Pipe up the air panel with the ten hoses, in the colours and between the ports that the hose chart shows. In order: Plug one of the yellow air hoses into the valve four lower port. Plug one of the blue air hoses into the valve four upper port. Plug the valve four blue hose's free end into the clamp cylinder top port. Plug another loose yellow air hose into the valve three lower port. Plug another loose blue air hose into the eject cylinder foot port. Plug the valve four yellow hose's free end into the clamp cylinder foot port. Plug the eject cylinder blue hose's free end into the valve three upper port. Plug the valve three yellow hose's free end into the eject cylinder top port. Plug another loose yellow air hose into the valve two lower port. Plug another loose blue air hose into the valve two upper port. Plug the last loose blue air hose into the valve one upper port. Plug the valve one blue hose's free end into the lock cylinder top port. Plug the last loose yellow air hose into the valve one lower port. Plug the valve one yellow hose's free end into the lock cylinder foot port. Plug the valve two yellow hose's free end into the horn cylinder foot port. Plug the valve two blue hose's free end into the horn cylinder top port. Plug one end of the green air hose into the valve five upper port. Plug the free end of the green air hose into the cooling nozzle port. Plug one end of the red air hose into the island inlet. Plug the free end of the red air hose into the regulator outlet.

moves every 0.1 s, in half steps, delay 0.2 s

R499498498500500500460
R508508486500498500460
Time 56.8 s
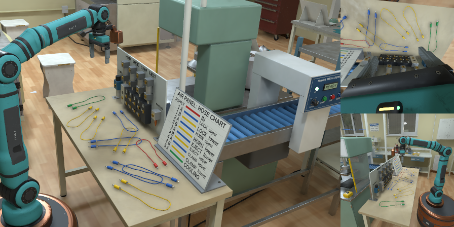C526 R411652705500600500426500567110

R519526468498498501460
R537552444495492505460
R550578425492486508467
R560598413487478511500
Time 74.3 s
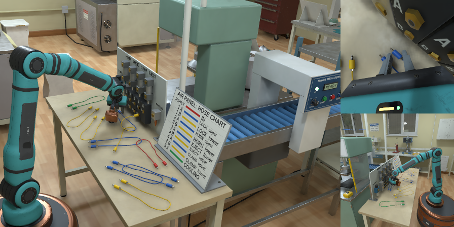C526 R430744745504587548600500490028

R488498490500452500500
R491498493500456500472
R493498496502470501500
R497496497500484500500
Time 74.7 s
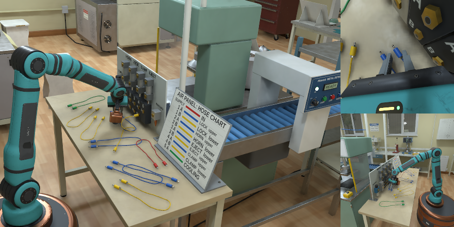C526 R428744743492587548599500517017

hold
hold
hold
R499498498502500501510
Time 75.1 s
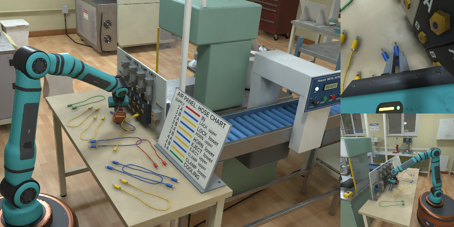C526 R428744743489587547597500524012

R499498498502500501508
R498498499
R496498507
R494498513
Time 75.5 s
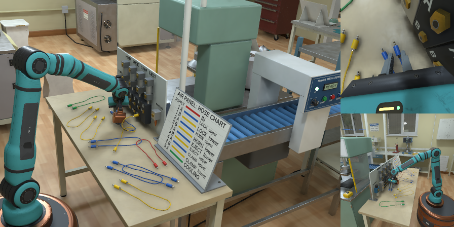C526 R428744743488587548597500524020

R495498511
hold
hold
R498498499500500500480
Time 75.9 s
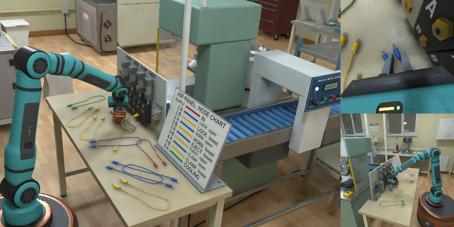C526 R427744745488587548597500524020

hold
hold
hold
hold
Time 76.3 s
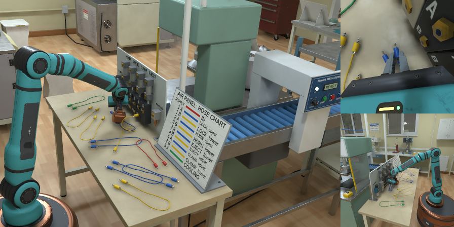C526 R427744745488587548597500524012

hold
R493474494
R486452490
R482434484499506502500
R485434481499514504500
R492430469501534513500
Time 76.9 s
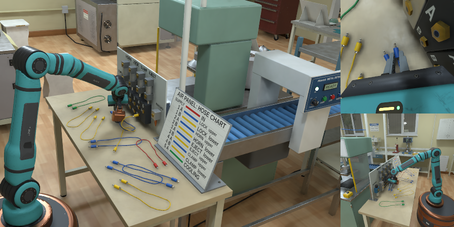C526 R426739744488587548597500524012

R502426455503554519500
R513418439505574528500
R523416432508584531500
R539428422511588534500
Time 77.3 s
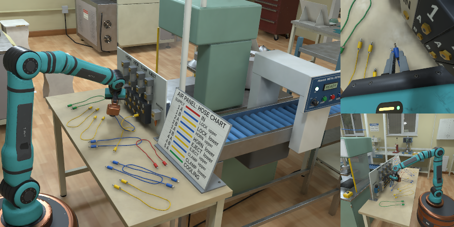C526 R425727738492586550600508501012

R550444412514588533500
R564468404517584534500
R573488402520580533500
R573510410521570529500
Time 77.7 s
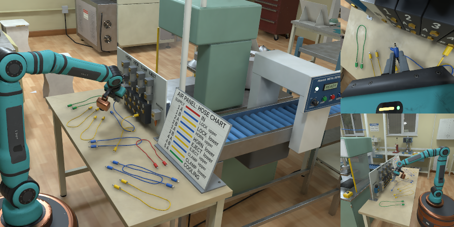C526 R431716725504582557583529453012

R567524425521560522500
R555528453517546515500
R544526477512532510500
R527516493
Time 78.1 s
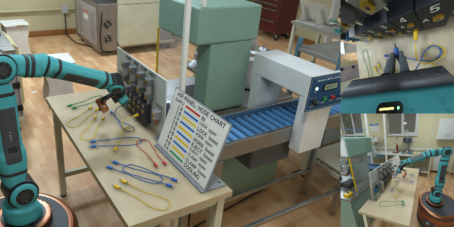C526 R444717710515576564552549430012

hold
R501498498500502500500
hold
hold
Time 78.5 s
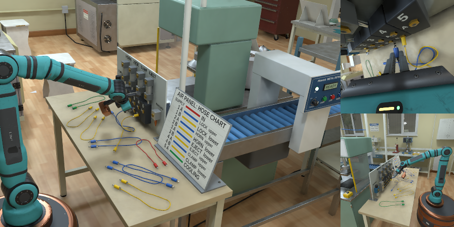C526 R449720708520574565543553427012

hold
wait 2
R508498502
R515500506
R520500510
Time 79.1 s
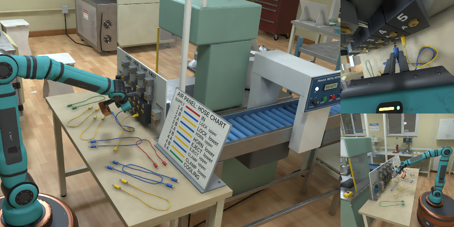C526 R448720708520574564542553426012

R520500512
R518498509501500498500
R516498509
R516498509
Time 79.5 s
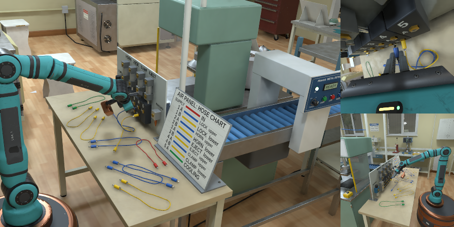C526 R452721710520574564542553426012

R516498511503502497500
R517500513
R520502516504504495500
R524502519504504493500
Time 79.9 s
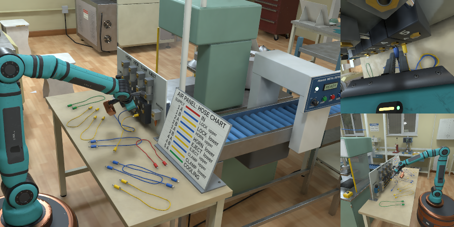C526 R455721712521573565543553427012

R528504520504506493500
R522504519
hold
R509500507502500499500
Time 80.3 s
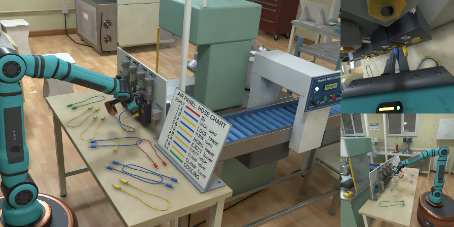C526 R456721712522573565543553426012

R498498499499496502500
R495496496
R493496496498498501500
R495496496499500502500
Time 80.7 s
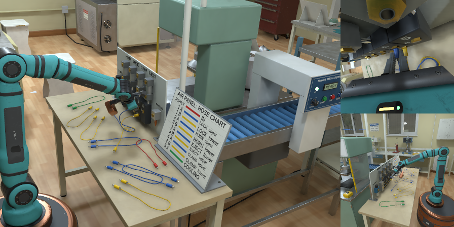C526 R456721712520573565543553427012

R495496496
hold
hold
R498496499500500500500
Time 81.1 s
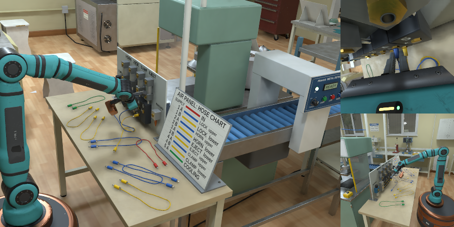C526 R456721712520574565543553427012

hold
hold
R497496497
R498498499
hold
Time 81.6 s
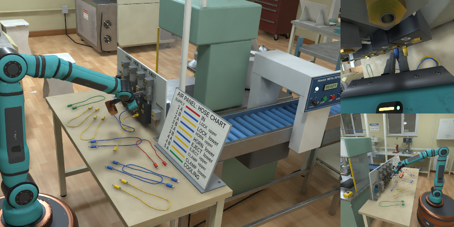C526 R456721712520574565543553427012

hold
hold
R498498499500500500510
R498498499500500500508
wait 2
R493494494500498500500
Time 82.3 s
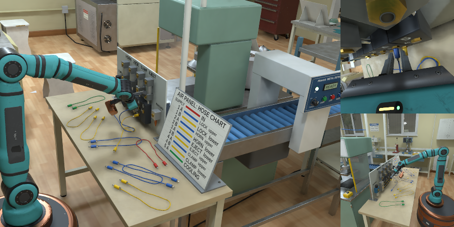C526 R456721712520574565543553427020

R471488477497492497500
R446482464491482493500
R417484468485462487500
R405496490480442484506
R410510525477422479500
